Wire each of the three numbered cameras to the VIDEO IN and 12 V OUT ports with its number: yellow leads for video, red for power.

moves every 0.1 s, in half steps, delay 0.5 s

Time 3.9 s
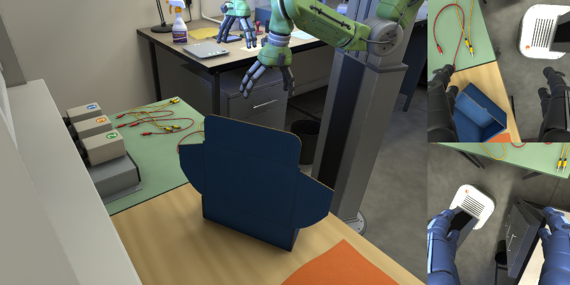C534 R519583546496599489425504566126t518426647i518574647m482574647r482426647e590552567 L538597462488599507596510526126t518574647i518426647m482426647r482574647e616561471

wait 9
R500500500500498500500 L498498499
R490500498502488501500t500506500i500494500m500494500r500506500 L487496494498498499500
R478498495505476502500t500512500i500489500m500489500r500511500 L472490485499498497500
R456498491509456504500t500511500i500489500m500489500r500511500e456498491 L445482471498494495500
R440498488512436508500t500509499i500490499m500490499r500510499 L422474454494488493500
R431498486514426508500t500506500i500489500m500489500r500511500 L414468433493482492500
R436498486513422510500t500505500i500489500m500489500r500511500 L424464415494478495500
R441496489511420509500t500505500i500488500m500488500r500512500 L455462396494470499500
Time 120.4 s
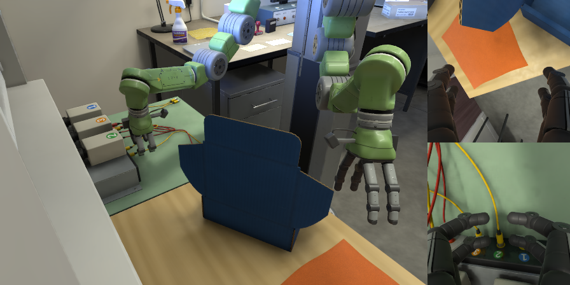C534 R440641456485598513551519416022t519481630i518519631m482521631r482480630e499593506 L572610358496594466496534594126t518574647i518426647m482426647r482574647e583592444

R586516484524408485500
R584520483530408478500
R582524484525414478500
R577528485520420480500
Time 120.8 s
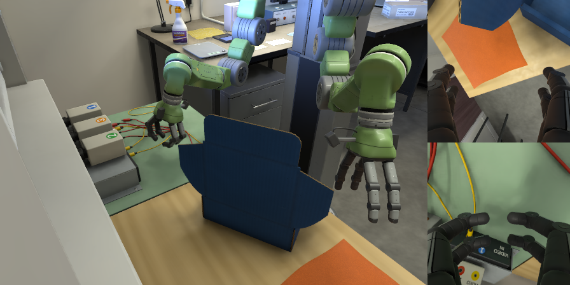C534 R459639454474596488589519459022t519481630i518519631m482520631r482480630e516605522 L573610358496594466496534594126t518574647i518426647m482426647r482574647e583592444

R555530490513442486500
R526530496505470494500
R508522501499490497500
hold
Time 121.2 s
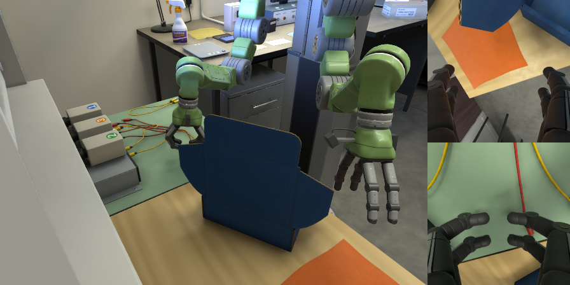C534 R477644450493600495597508525022t519481630i518519631m482520631r482480630e517602519 L572611357496594466496534594126t518574647i518426647m482426647r482574647e583592444

hold
hold
R502508501500500500500i500499500m500499500r500501500
R500516500t500501499i500497499m500497498r500502499
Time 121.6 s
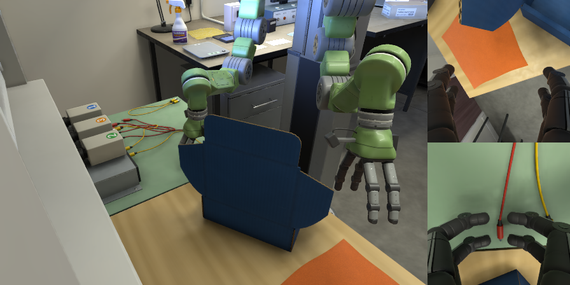C534 R485650449500600500586500551022t519481630i518519631m482520631r482480630e518602517 L572611358496594466496534594126t518574647i518426647m482426647r482574647e583592444

R500518500t500507497i500489495m500489495r500510496
R501518503t500501500i500498500m500498500r500501500
R501514503500500500500t500505498i500492497m500491497r500509497
R501508503t500498502i500504503m500504503r500497503
